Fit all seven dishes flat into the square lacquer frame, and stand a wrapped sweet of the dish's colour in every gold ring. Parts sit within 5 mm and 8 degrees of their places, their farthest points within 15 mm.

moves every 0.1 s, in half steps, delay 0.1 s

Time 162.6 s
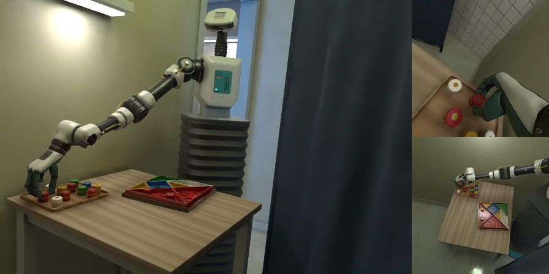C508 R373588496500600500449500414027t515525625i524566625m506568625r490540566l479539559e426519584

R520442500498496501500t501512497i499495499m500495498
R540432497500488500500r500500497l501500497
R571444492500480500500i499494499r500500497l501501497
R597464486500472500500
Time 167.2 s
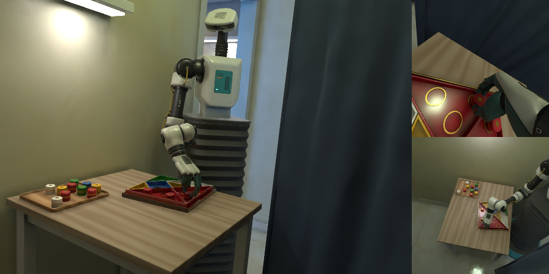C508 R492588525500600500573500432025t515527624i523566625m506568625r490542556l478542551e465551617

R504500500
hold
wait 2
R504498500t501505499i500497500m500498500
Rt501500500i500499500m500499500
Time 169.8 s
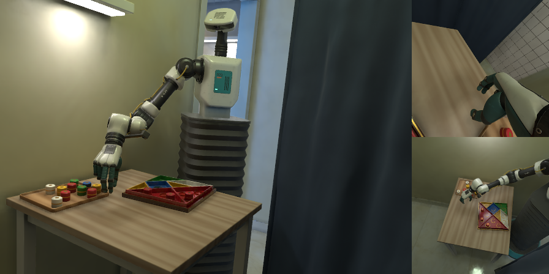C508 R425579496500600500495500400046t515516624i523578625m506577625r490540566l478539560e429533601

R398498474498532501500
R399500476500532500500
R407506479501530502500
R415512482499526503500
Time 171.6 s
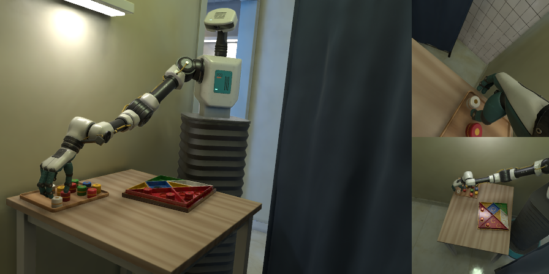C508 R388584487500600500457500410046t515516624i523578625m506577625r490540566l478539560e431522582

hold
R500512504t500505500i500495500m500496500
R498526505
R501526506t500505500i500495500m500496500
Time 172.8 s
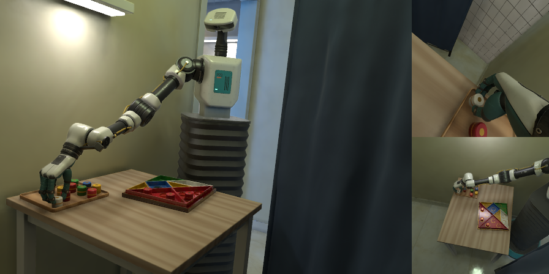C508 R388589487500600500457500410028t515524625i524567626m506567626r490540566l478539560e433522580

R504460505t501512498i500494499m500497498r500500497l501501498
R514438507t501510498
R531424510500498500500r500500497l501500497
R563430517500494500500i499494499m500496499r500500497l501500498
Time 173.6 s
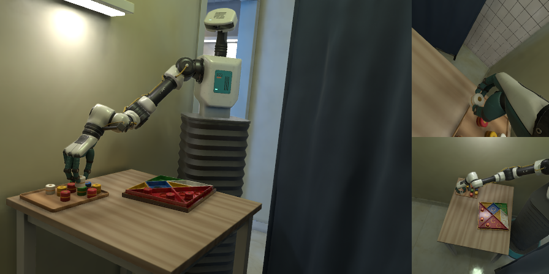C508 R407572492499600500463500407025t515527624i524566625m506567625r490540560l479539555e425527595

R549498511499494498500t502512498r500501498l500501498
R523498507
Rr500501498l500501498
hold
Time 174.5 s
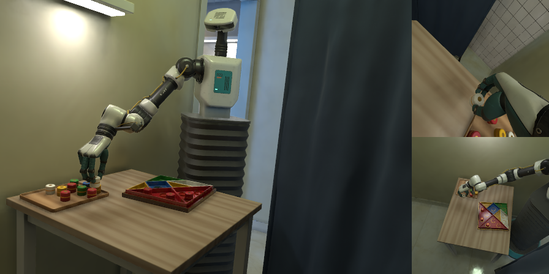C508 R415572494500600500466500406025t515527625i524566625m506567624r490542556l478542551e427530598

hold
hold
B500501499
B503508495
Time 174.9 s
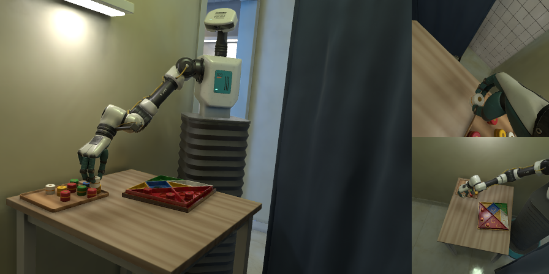C508 R415572494500600500466500406025t515527625i524566625m506567624r490543556l478542551e427530598

R503496501 B507521487
R507496501501500502500 B512536477
B516547470
B520554466
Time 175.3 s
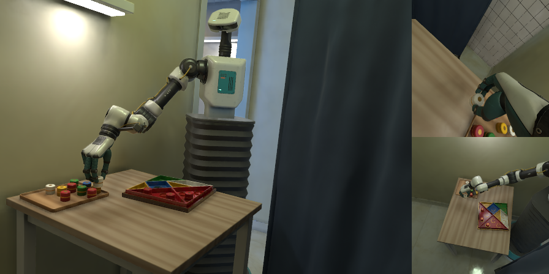C508 R418573498500600500462500408025t515527625i524566625m506567624r490543556l478542551e434531600

B520555465
B519552467
B515543472
B511530480
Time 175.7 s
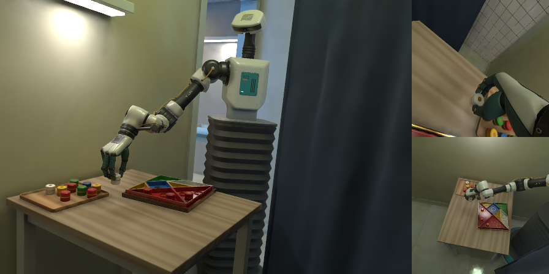C508 R430572506500600500453500412025t515527625i524566625m506567624r490543556l478542551e455531606

B505515489
hold
hold
hold
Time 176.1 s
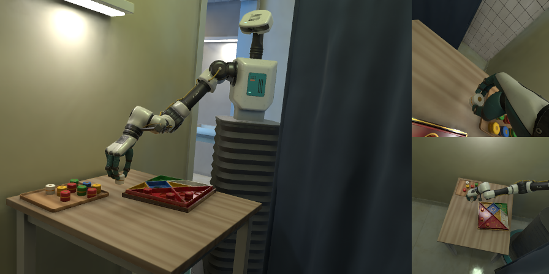C508 R432572508500600500450500413025t515527625i524566625m506567624r490543556l478542551e462530608

hold
hold
hold
hold
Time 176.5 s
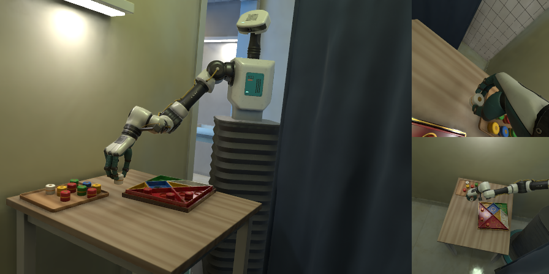C508 R432572508500600500450500413025t515527625i524566625m506567624r490543556l478542551e462531608

hold
R498496501
hold
R505496504
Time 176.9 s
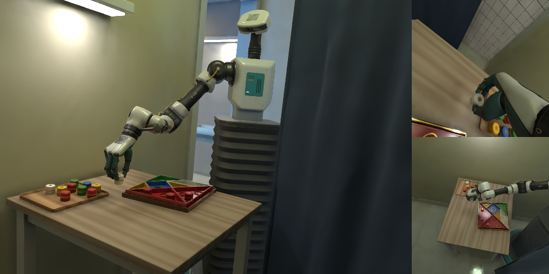C508 R431572508500600500450500413025t515527625i524566625m506567624r490543556l478542551e462530608

R515496514
R528496529
R544498550
R558498567
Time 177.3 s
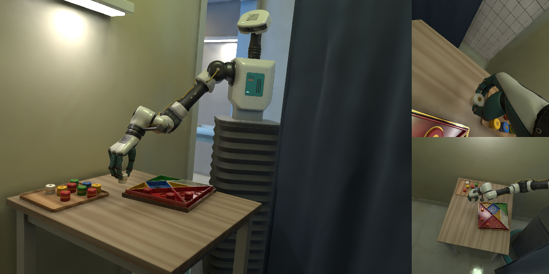C508 R435572511500600500450500413025t515527625i524566625m506567624r490543556l478542551e461531611

R569498579500498500500
R574496582
R577496586
R578498584502498499500
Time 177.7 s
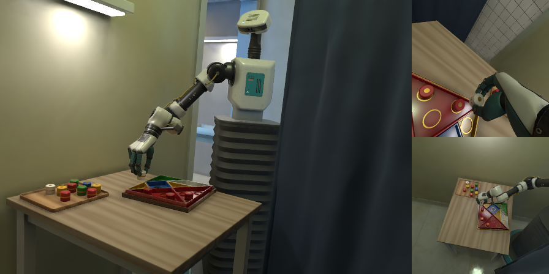C508 R449572528499600499451499413025t515527625i524566625m506567624r490543556l478542551e457531628

R577498583
R578498585
R578498585
R578502585502498499500
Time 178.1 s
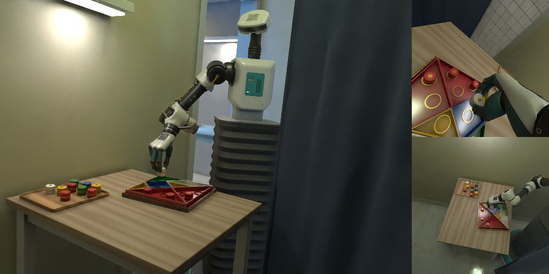C508 R465572546499600500452499412025t515527625i524566625m506567624r490543556l478542551e459531644

R577508583
R572520576
R561542563
R545556544500498500500
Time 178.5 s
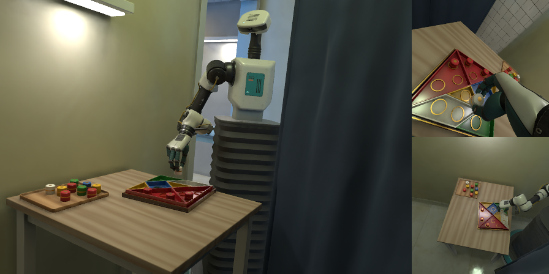C508 R480575563500600500452500412025t515527625i524566625m506567624r490543556l478542551e480540661

R523556523
R509542506
R501522497
R501506497
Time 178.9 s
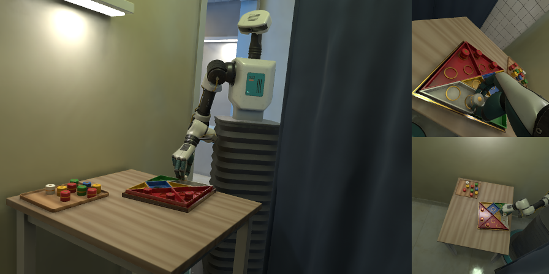C508 R484586567500600500453500412025t515527625i524566625m506567624r490543556l478542551e495541669

hold
hold
hold
R503498498
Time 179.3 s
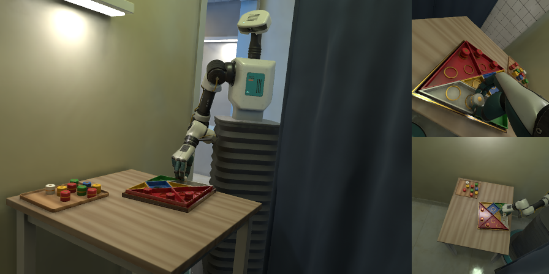C508 R484586567500600500453500412025t515527625i524566625m506567624r490543556l478542551e495541669

hold
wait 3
R502498496
hold
Rm500497500
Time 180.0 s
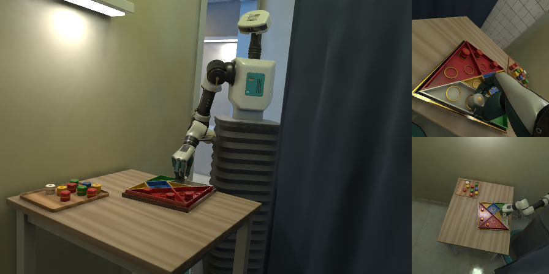C508 R484586567500600500453500412025t515527625i524566625m506567624r490543556l478542551e496541669

hold
hold
R504502499
R506506498
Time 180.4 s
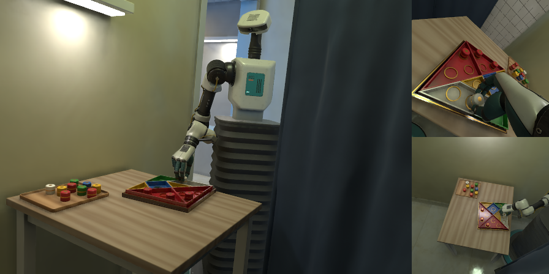C508 R484586567500600500453500412025t515527625i524566625m506567625r490543556l478542551e496541669

R504510499
R503510498
R502506499
Rm500496498
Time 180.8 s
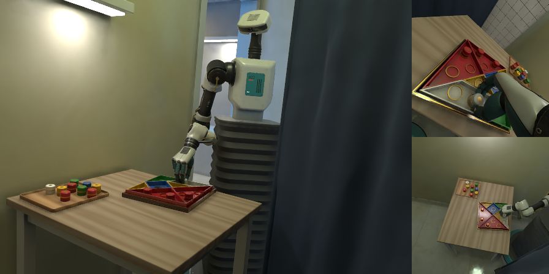C508 R485589567500600500453500412025t515527625i524566625m506567625r490543556l478542551e497542669

R502500499
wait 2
Rt501509498i499495499m500497500
R502498499t500503500i500498500m500499500
Rt500499500i500501500m500501500
R503496498t500497500i500503500m500503500
R503482498t500495500i500505500m500505500
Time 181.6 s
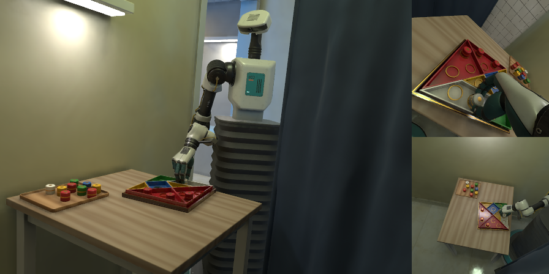C508 R485589567500600500453500412027t515526625i524567626m506567625r490543556l478542551e497542669

R498468494502502499500t500489499i500511500m500511500r500500503l501498503
R476458480502506499500t500492500i500508500m500507500r500499504l500499503
R453458460500512500500r500498507l500499504
R431470443500516500500r500499504l500499502
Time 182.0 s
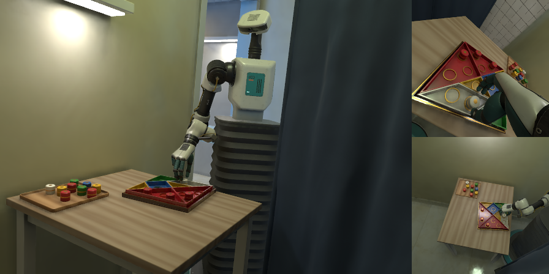C508 R481582565500600500450500413046t515516625i524577626m506577625r490542559l478541553e486541664

R419484437501518502500t500501500r500500504l501497504
R413492434501516502500r500500502l501498503
R414496436500514500500r500500502l501499503
R411496438498510501500r500500502
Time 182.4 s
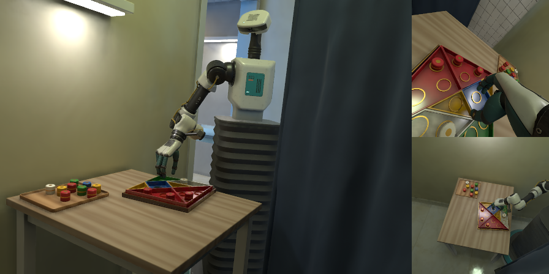C508 R466580553500600501441501419046t515516625i524577626m506577625r490541564l479538557e468536653

R408496442498508501500
R408498445r500499501l500501501
R406498449
R405496451501498502500
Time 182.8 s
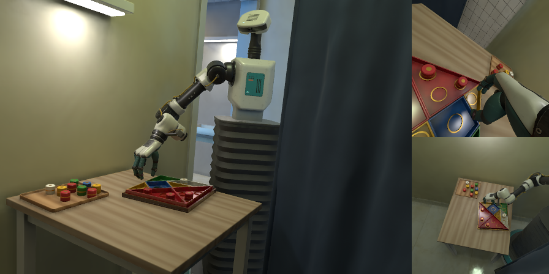C508 R446580541501600500437501423046t515516625i524577626m506577625r490541566l479539559e453527641

R402496454501494502500
R402496456498490501500
R400498458498488501500
R399498460498486501500
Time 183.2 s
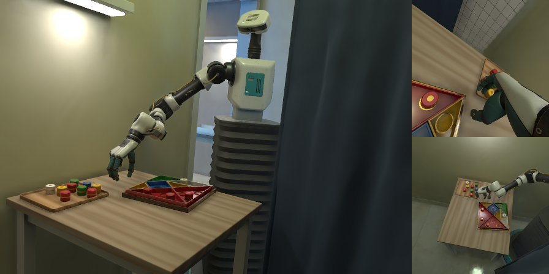C508 R425580531501600501440501420046t515516625i524577626m506577625r490540566l479539559e447521631

R403500462498486501500
R407506465499486503500
R418514469501486502500
R444522478500488500500
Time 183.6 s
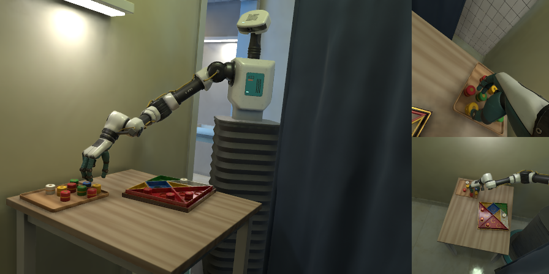C508 R404580523501600501448501415046t515516625i524578626m506577625r490540566l479539559e448520617

R469522487
R491514497499496503500
hold
R504498502
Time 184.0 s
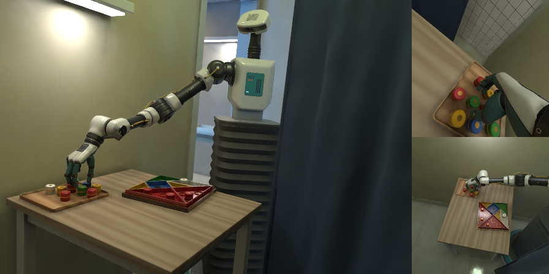C508 R395585519501600501453501412046t515516625i524578626m506577625r490540566l479539559e452520605

hold
hold
hold
hold
hold
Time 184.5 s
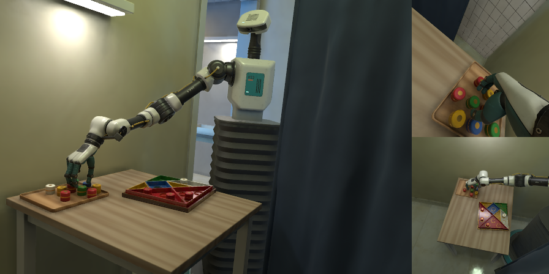C508 R395585519500600501453501412046t515516625i524578626m506577625r490540566l479539559e452520605

R505494507
hold
R503494505
hold
hold
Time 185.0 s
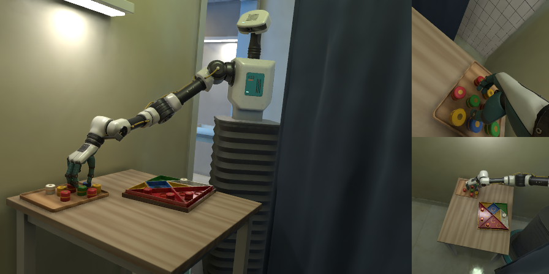C508 R395585520500600501453501412046t515516625i524578626m506577625r490540566l479539559e452520606

R504508502t500505500i500495500m500496500
R504520502m500495500
R504522502t500506500i500494500m500495500
R503512501t500505500i500494500m500495500
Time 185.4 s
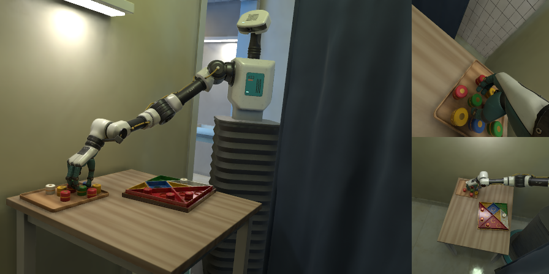C508 R395588520500600501453501412038t515520625i524573626m506573625r490540566l479539559e453521605

R503504501t500505500i500494500m500495500
Rt500505500i500494500m500495500
Rt500506500i500494500m500495500
Rt500501500i500499500m500495500
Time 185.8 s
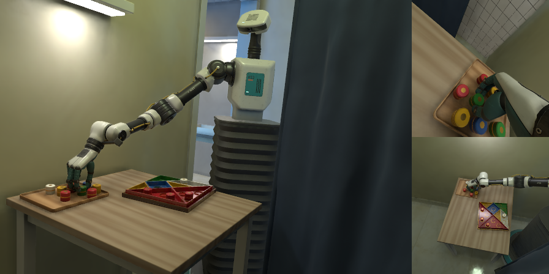C508 R395590520500600501453501412027t515525625i524567626m506568625r490540566l479539559e454521603

R502494503t500505498i499498499m500499499
R502490503t501510497i499496498m500498498r500501498l500500498
R504476502t501515496i499494498m500496498r500500497l501500497
R507460503498502501500t501513497r500500497
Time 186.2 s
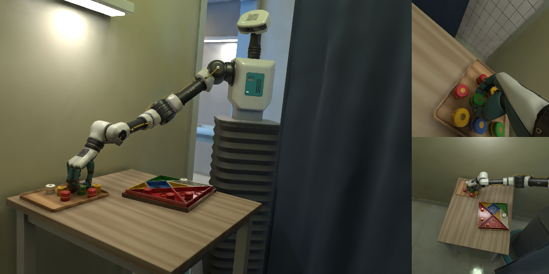C508 R395589520500600501453501412026t515526624i524566625m506567625r490540565l478539558e454521603

R520444508498506501500t501512497r500500497l501501497
R540436516500512500500i499493498r500500497
R572446526500520500500r500500497l500500498
R596462533500526500500r500500497l500500498
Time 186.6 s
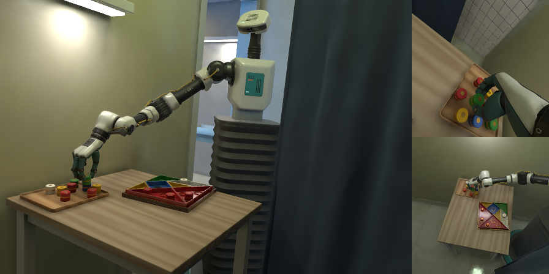C508 R402577522499600500446500416025t515527624i524566625m506567625r490540561l479540555e447518618

R609480538499528498500
R609490538501528497500m500495498r500501497l500501498
R607498542501528497500
R605500546502526499500
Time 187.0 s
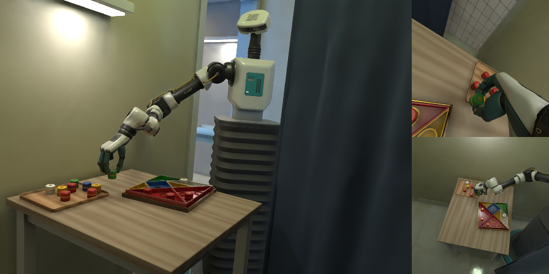C508 R422575530500600500432500427025t515527624i524566625m506567625r490541558l479541553e446519628

R603498553502522499500r500501499l500501499
R599498558502520499500
R593500564502516499500
R588500570502512499500r499501499
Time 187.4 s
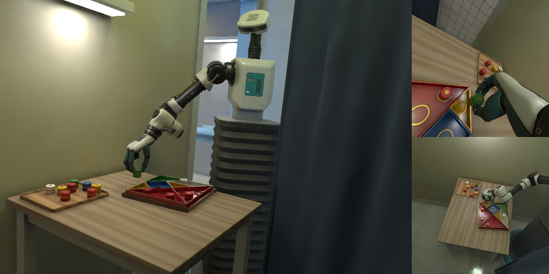C508 R443575541500600500421499439025t515527624i524566625m506567625r490542557l478542551e452527636

R581500578502508499500
R578500584
R569504589
R563510590500496500500
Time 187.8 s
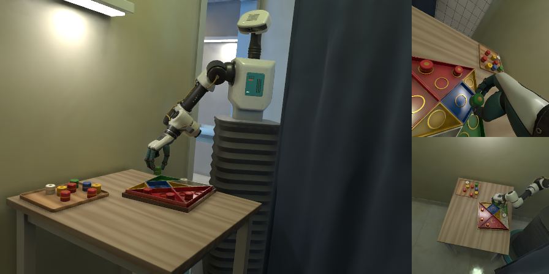C508 R459575558500600500418500443025t515527624i524566625m506567625r489542556l478542551e463534650

R553526580
R542542564502496499500
R525546536
R510540510
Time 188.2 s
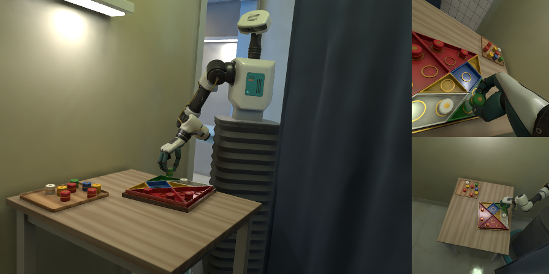C508 R469581574500600500420500440025t515527624i524566625m506567625r489542556l478542551e479536668

R502526499
hold
hold
hold
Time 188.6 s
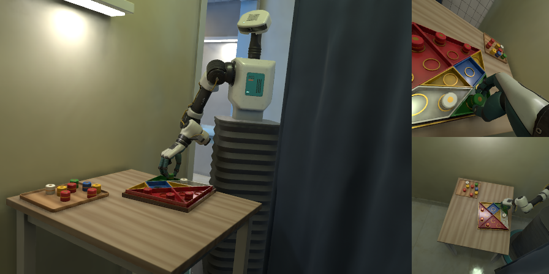C508 R469586575500600500420500440025t515527624i524566625m506567625r489542556l478542551e483537670

hold
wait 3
R502498496
R501500494
R501500494
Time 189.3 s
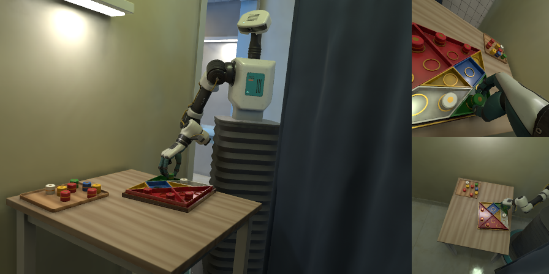C508 R469586574500600500420500440025t515527624i524566625m506567625r489542556l478542551e483537670

hold
hold
R503502498
R503506498499498503500
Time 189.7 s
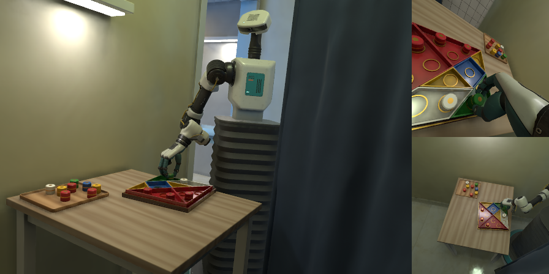C508 R469586574500600500420500440025t515527624i524566625m506567625r489542556l478542551e483537669

R503508498
R503510498
R503506498
hold
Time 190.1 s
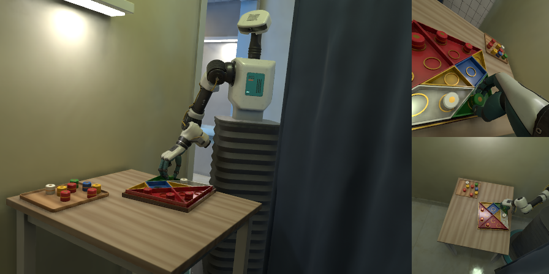C508 R469588574499600500420499440025t514526624i524566625m506567625r489542556l478542551e485538669

Rt503512497i499494499r500501500
hold
hold
hold
